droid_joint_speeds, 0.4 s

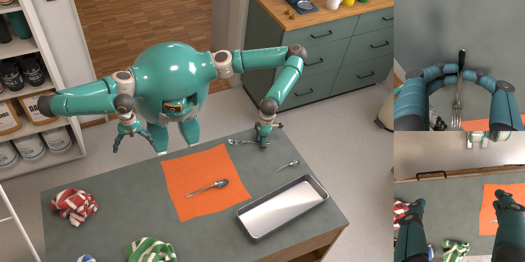R joints 119 95 -63 131 118 -98 -23, 359 -252 1006, 0 0 -100, 0 100 0, 126, tips 0 -75 146, 12 74 147, -12 74 147. L joints 109 96 -85 126 -82 77 35, 411 305 860, 0 0 -100, 95 -31 0, 6, tips 0 14 130, 12 -9 131, -12 -10 131. Torso joints 384. Base. Camera 1274 -280 2101, -62 20 -76, 32 95 -1

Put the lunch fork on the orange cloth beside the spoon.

[0.00, 0.00, 0.00, 0.00, 0.00, 0.00, 0.00, 0.00, 0.000, 0.000, 0.000, 0.000, 0.000, 0.000, 0.000, 0.000, 0.000, 0.02, 0.01, 0.01, 0.00, 0.02, 0.02, 0.00, 1.00, 0.000, -0.001, -0.003, 0.000, -0.001, -0.003, 0.000, -0.001, -0.002, 0.000, 0.000, 0.000, 0.000]
